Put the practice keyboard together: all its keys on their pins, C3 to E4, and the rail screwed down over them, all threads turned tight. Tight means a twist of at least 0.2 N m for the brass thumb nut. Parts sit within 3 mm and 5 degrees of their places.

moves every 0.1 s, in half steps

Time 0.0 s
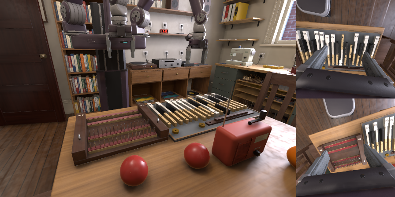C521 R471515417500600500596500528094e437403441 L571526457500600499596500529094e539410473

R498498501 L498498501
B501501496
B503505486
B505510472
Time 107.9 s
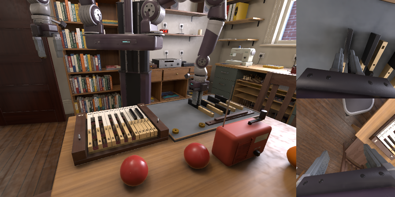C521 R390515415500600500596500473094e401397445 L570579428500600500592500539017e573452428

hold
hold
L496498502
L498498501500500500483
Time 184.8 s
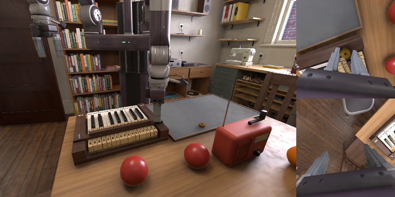C521 R389515415500600500596500473094e401397445 L510568367501600500487500401032e510443384

L502492504500450500500
L501486502500408500500
L500488500500388500500
L500494500500384500500
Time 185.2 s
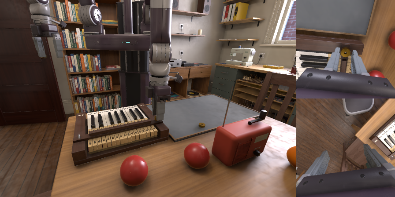C521 R390515415500600500596500473094e401397445 L511566367500600500542500409032e510442385

L499498503500382500500
L499498503499382498500
L501498502499382498500
L501498502500382500500
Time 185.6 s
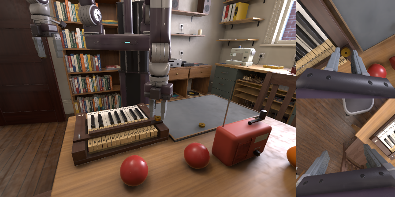C521 R390515415500600500596500473094e401397445 L511566367501600500597499474032e510442385

L499498503500382500500
L498498501498384501500
L500498500497384499500
L501500502500382500500
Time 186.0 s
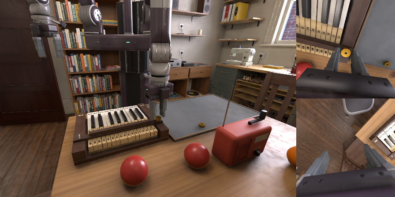C521 R390515415500600500596500473094e401397445 L511566367500600500582500557032e510442386

L499500503500382500500
L499498503500382500500
L499498503499384498500
L501500502499384498500
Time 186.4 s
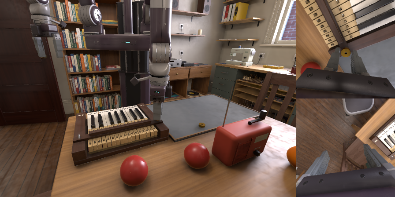C521 R390515415500600500596500473094e401397445 L511566368500600500509500600032e510442386

L501506502498384501500
L501512502498390501500
L499510503500430500500
hold
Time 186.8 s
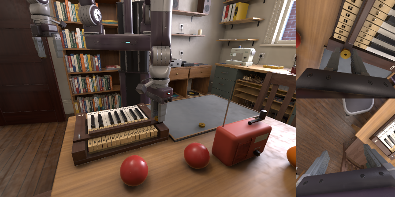C521 R390515415500600500596500473094e401397445 L511569368500600500440500580032e510444386

hold
hold
L501498502499500498495
hold
